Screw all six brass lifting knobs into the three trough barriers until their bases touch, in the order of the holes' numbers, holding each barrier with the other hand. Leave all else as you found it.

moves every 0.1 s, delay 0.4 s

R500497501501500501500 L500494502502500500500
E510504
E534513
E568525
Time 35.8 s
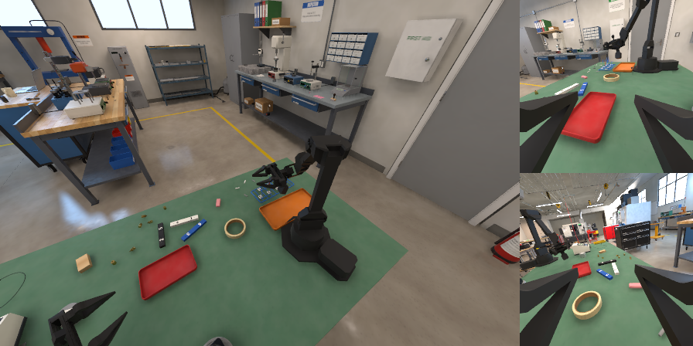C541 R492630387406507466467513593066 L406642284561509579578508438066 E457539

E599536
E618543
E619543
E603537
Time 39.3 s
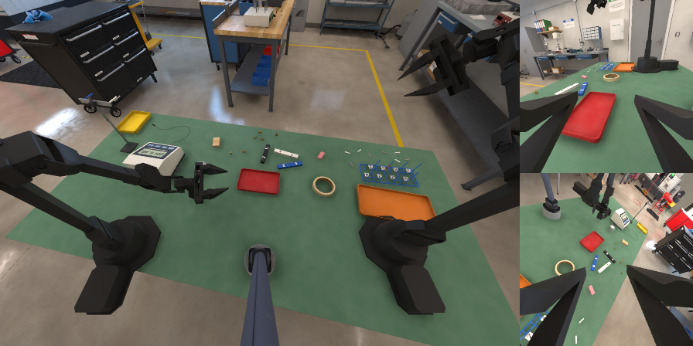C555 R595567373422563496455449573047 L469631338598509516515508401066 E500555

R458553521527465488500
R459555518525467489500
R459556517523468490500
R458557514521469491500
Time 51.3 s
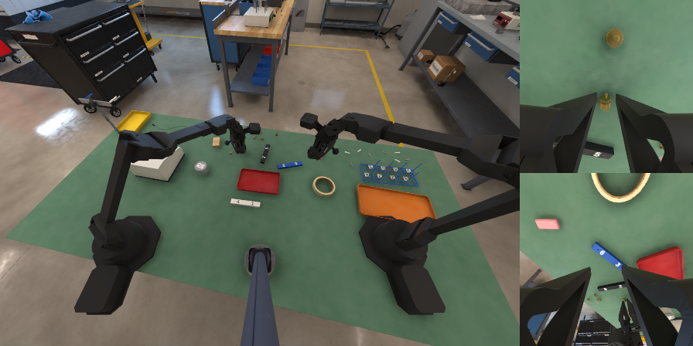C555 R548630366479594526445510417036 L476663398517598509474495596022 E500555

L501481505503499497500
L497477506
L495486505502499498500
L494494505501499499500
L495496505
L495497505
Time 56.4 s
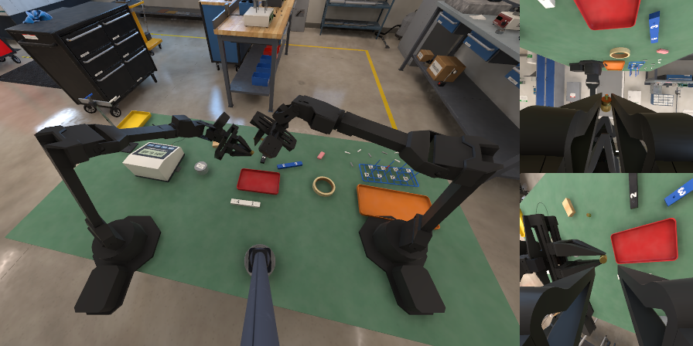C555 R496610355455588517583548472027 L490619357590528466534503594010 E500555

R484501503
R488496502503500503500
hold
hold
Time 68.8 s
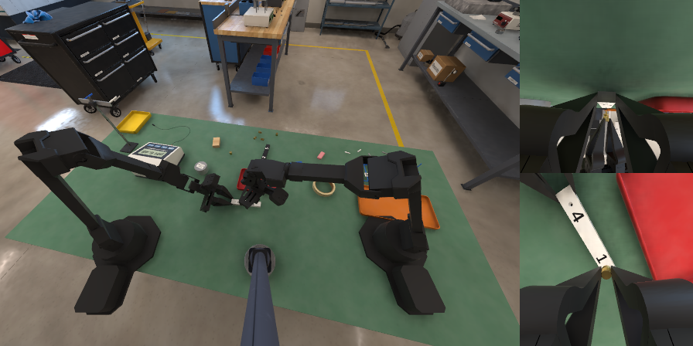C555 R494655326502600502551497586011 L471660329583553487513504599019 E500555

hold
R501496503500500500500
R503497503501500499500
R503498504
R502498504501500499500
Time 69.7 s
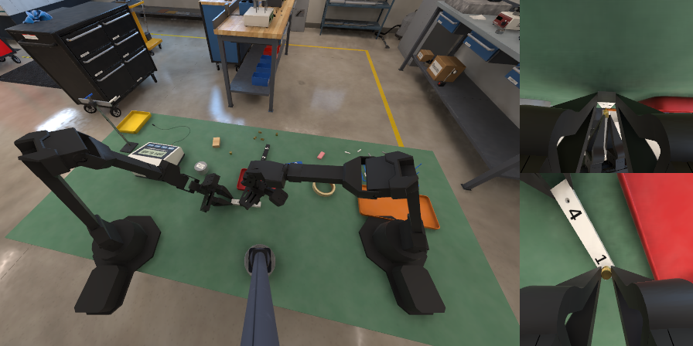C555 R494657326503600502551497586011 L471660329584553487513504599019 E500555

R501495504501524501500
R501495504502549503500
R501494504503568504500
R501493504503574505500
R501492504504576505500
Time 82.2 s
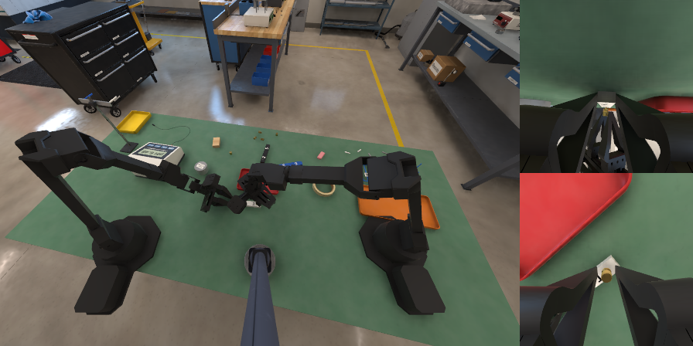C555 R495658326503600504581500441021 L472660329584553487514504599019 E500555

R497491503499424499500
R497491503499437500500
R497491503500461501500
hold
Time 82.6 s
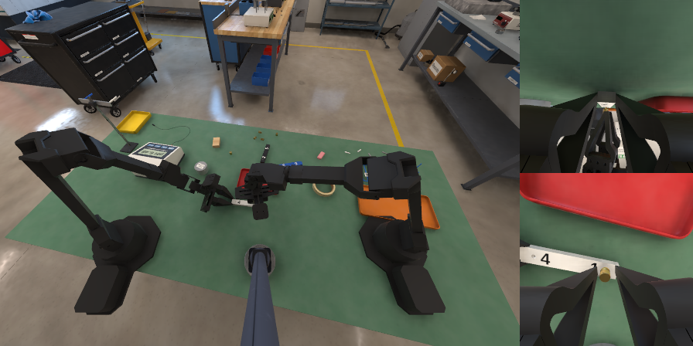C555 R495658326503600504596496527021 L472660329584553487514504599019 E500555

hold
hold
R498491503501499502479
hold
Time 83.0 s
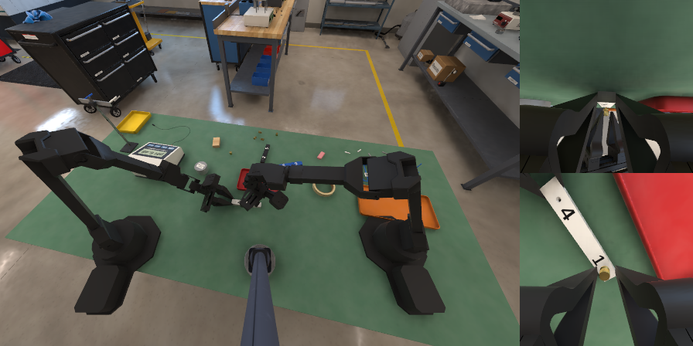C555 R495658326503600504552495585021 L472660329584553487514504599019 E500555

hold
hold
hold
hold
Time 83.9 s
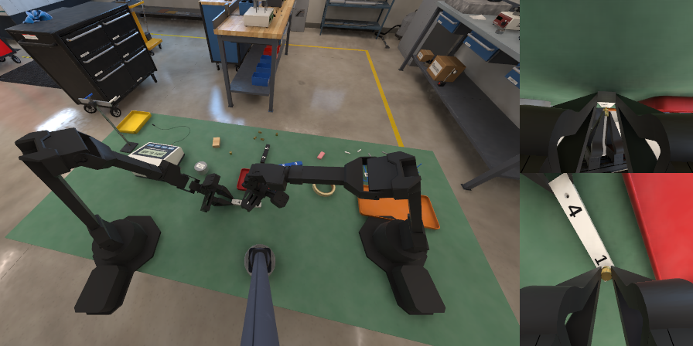C555 R495658326503600504549495587011 L472660329584553487513504599019 E500555

R498491504502578505500
R498491504502577505500
R498491504502577505500
R498491504503578505500
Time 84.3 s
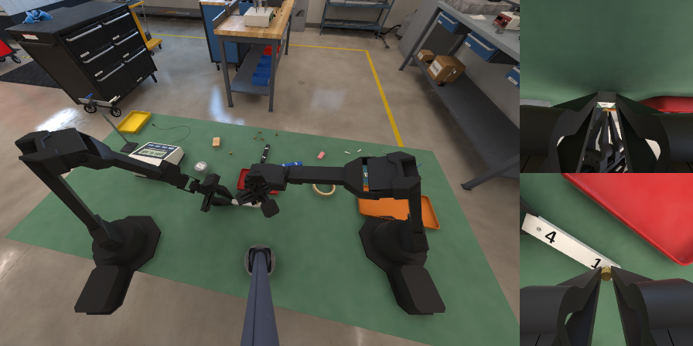C555 R495658326503600504592496540011 L472660329584553487513504599019 E500555

R498491504503578505500
R498491504503578505500
R498491503502577505500
R498491503502577505500
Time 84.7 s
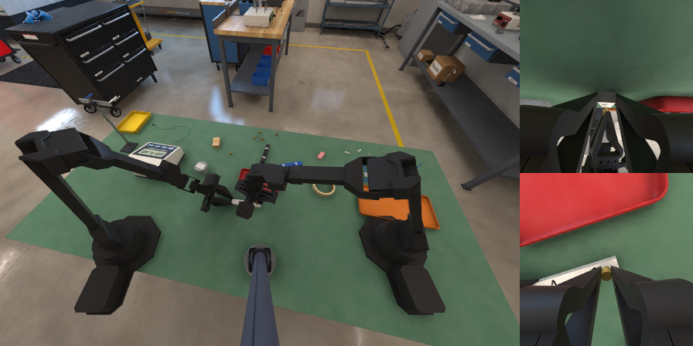C555 R495658326502600504589500454011 L472660329584553487513504599019 E500555

R498491503502577505500
R498491503502577505500
R498491503502577505500
R498491503502578505500
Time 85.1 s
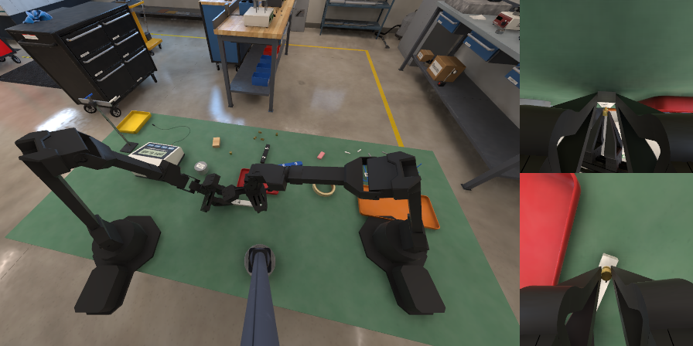C555 R495658326502600504519503402011 L472660329584553487513504599019 E500555

R498491503502577505500
R498491503502577505500
R498491503502577505500
R498491503502577505500
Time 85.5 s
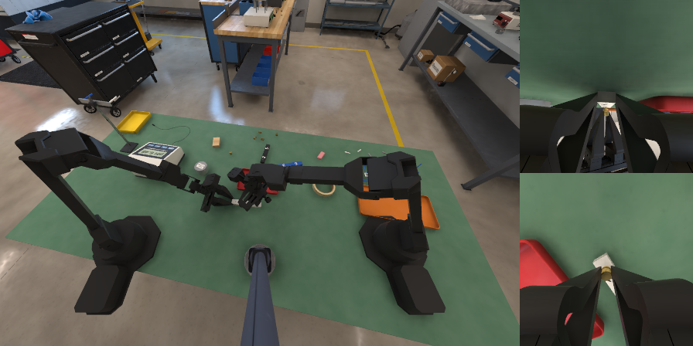C555 R495658326502600504435505424011 L472660329584553487513504599019 E500555

R498491503502577505500
R498491503502577505500
R498491503502577505500
R498491503502578505500
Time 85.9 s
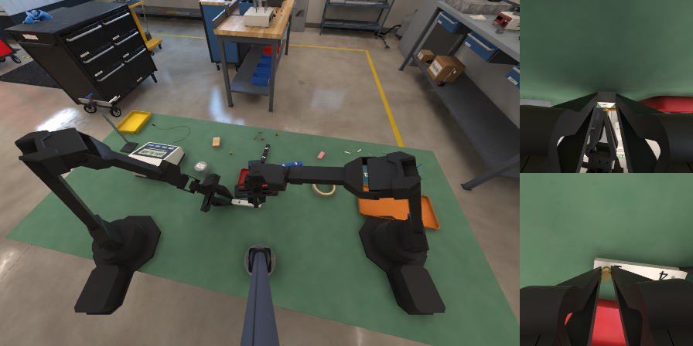C555 R495658326503600504400502504011 L472660329584553487513504599019 E500555

R498491503502578505500
R498491503502564505510
R498491503501540504500
hold
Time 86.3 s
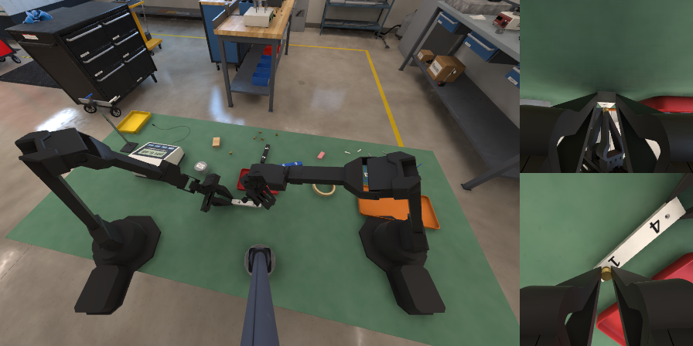C555 R495658326503600504440498580011 L472660329584553487513504599019 E500555

hold
R498491503501489501500
R498491503500464500500
R498491503500441499500
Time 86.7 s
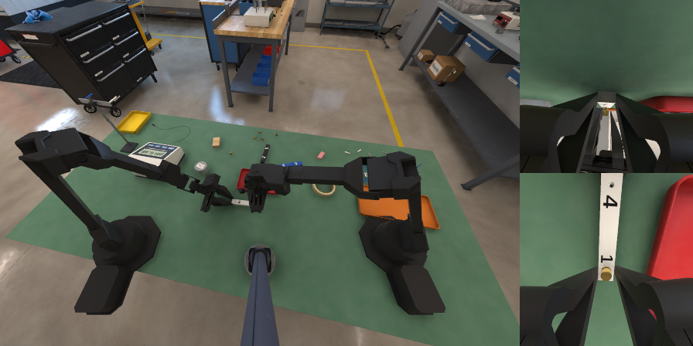C555 R495658326503600504502496600021 L472660329584553487513504599019 E500555

R497491503499429499500
R496491503499425499500
R496491503499424499500
R496491503499424499500
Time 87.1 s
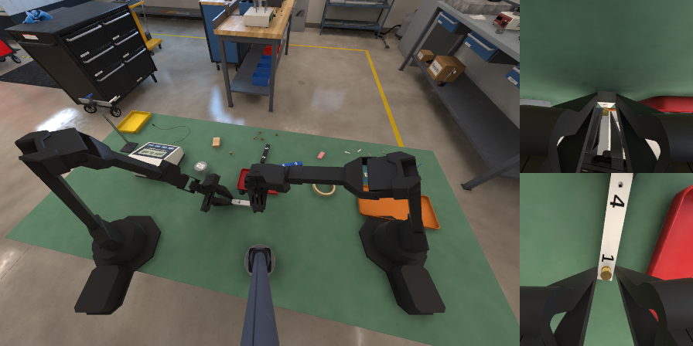C555 R495658326503600504481497598021 L472660329584553487513504599019 E500555

R496491503499423499500
R496491503499423499500
R496491503499424499500
R496491503499424499500
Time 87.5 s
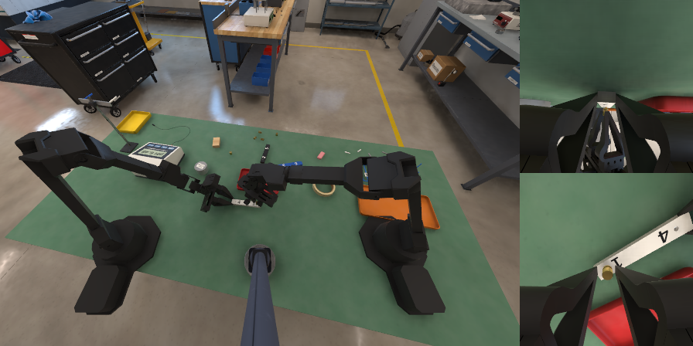C555 R495658326503600504413501549021 L472660329584553487513504599019 E500555

R496491503499423499500
R496491503499423499500
R496491503499423499500
R496491503499423500500
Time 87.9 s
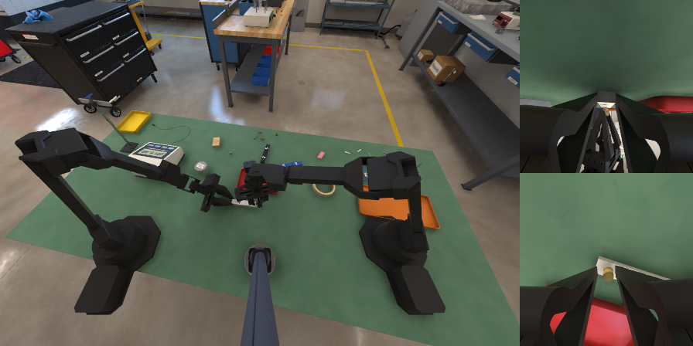C555 R495658326504600504407505463021 L472660329584553487513504599019 E500555

R496491503499424500500
R496491503499424499500
R497491503499424499500
R497491503499423499500
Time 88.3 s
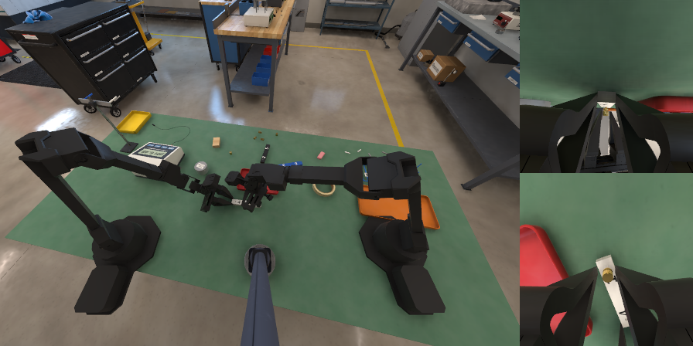C555 R495658326504600504472505404021 L472660329584553487513504599019 E500555

R497491503499423499500
R497491502499423499500
R497491502499424499500
R497491502499424499500
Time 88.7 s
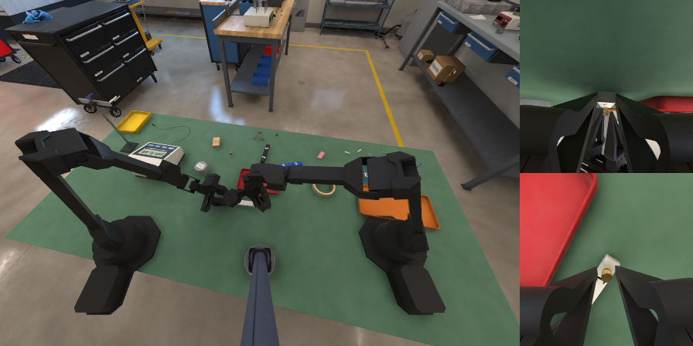C555 R495658326503600504557502418021 L472660329584553487513504599019 E500555

R496491502499424499500
R496491502499423499500
R496491502499423499500
R496491502499437500500
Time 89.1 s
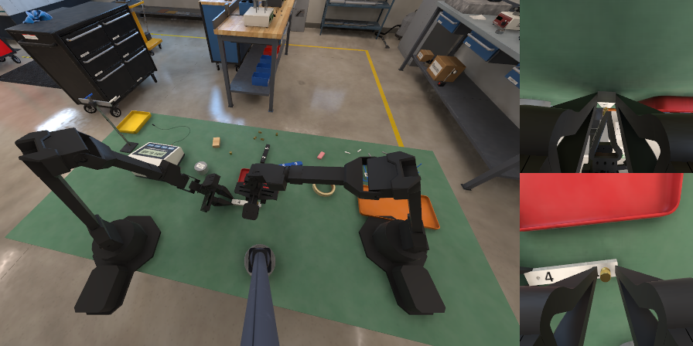C555 R495658326503600504600497494021 L472660329584553487513504599019 E500555

R496491502500461501500
hold
hold
R497491502501498502479
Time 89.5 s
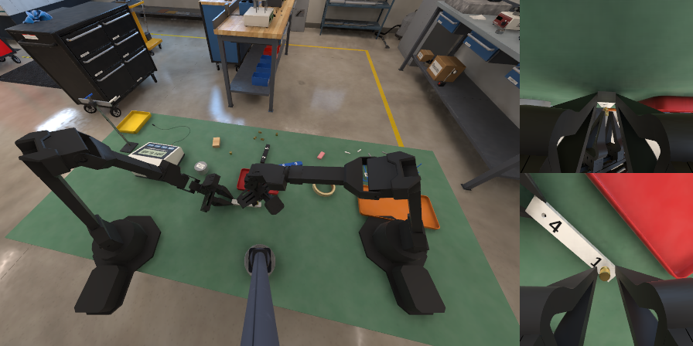C555 R495658326503600504568495574021 L472660329584553487513504599019 E500555

hold
hold
hold
R497491503501504502500
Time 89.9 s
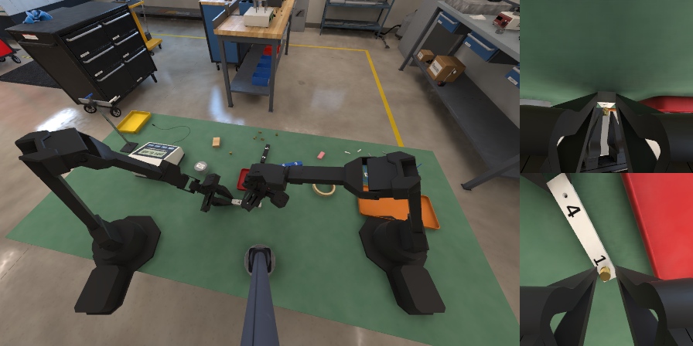C555 R495658326503600504549495587021 L472660329584553487513504599019 E500555

R497491503501524503500
R497491503501549504500
R497491503502567505500
R497491503502575505500
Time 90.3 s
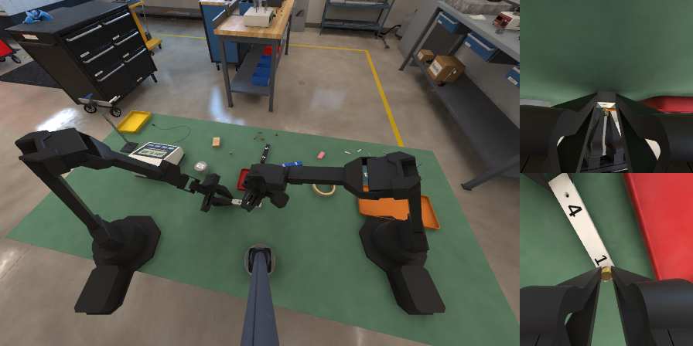C555 R495658326503600504548495587011 L472660329584553487513504599019 E500555

R497491504502577505500
R497491504502577505500
R497492504502577505500
R497492504503577505500 L500499502
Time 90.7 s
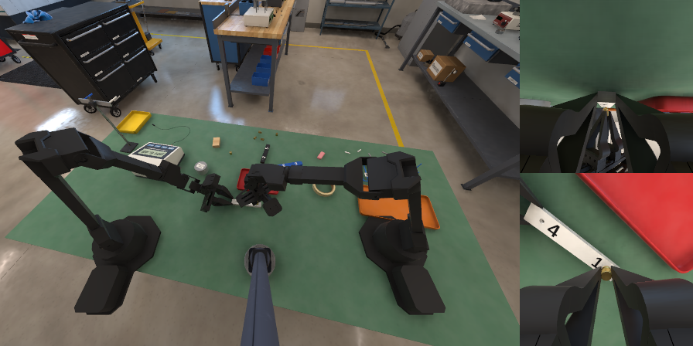C555 R495658326503600504587496550011 L472660329584553487513504599019 E500555

R497492504503578505500
R498492504503578505500
R498491504502577505500
R498491503502577505500
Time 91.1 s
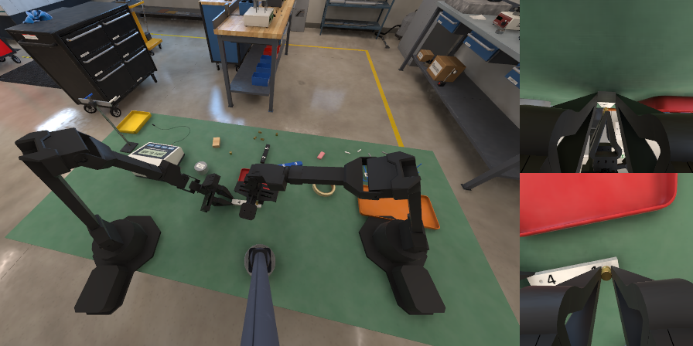C555 R495658326503600504593499464011 L472660329584553487513504599019 E500555

R498491503502577505500
R497491503502577505500
R498491503502577505500
R498491503502577505500
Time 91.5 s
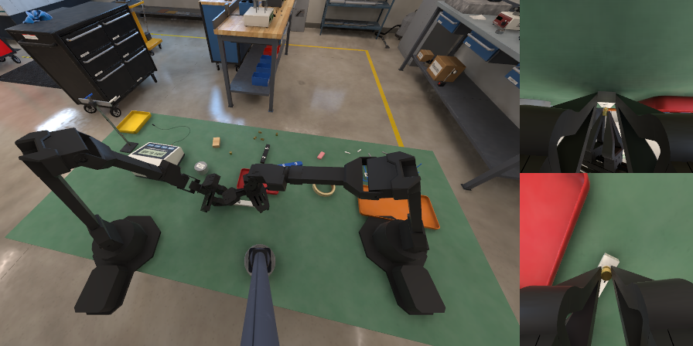C555 R495658326503600504530503405011 L472660329584553487513504599019 E500555

R498491503502577505500
R498491503502577505500
R498491503502577505500
R498491503502577505500
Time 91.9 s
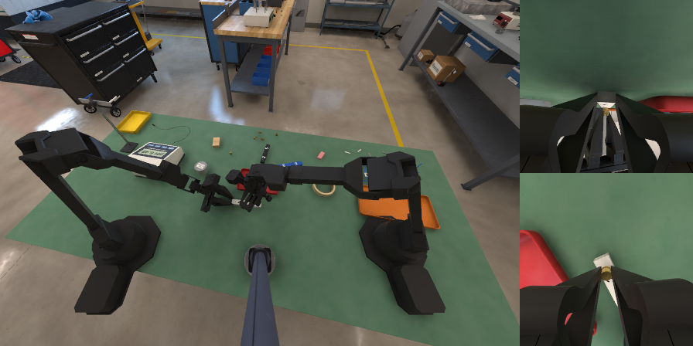C555 R495658326503600504444505417011 L472660329584553487514504599019 E500555

R498491502502577505500
R497491502502577505500
R497491502502578505500
R497491503502577505500
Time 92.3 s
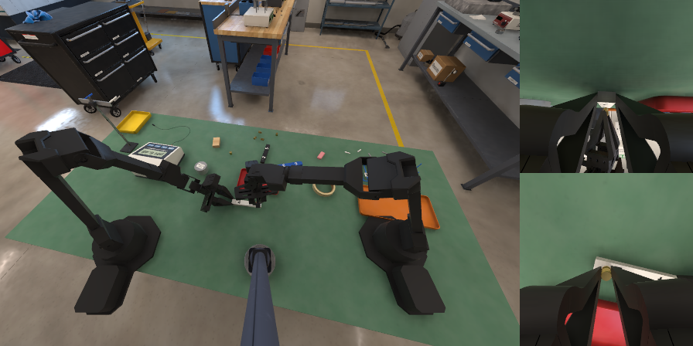C555 R495658326503600504400503492011 L472660329584553487514504599019 E500555

R497491503502578505500
R497491503502573505510
R497491503502553504500
hold
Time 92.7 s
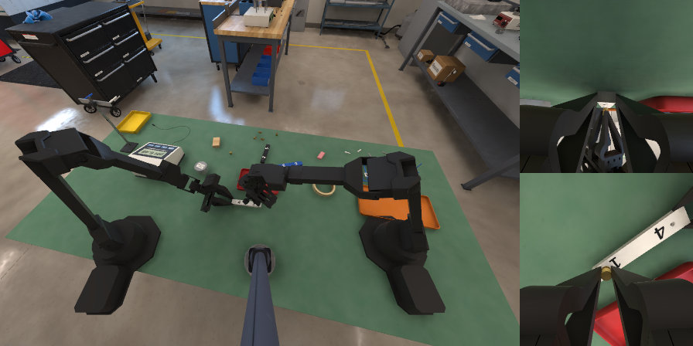C555 R495658326503600504431499573011 L472660329584553487514504599019 E500555

R496491503
R496491503501499503500
R496491503500477502500
R496491503500452501500
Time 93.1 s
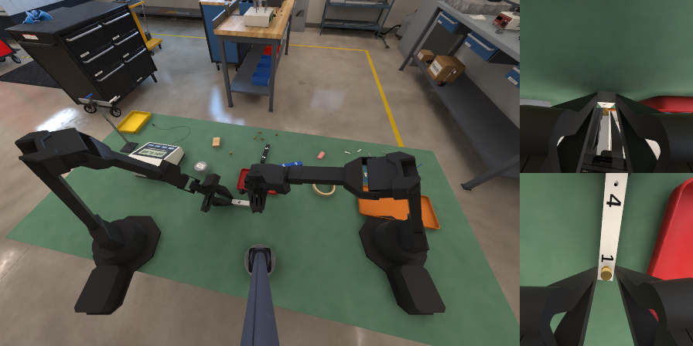C555 R495658326503600504500496600021 L472660329584553487514504599019 E500555

R497491502499434499500
R497491503499427499500
R497491503499424499500
R496491503499423499500
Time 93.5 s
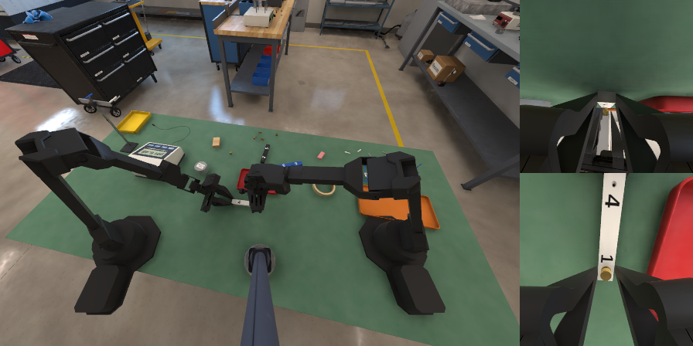C555 R495658326503600504490497599021 L472660329584553487514504599019 E500555

R496491503499423499500
R496491503499424499500
R496491503499424499500
R496491503499424499500
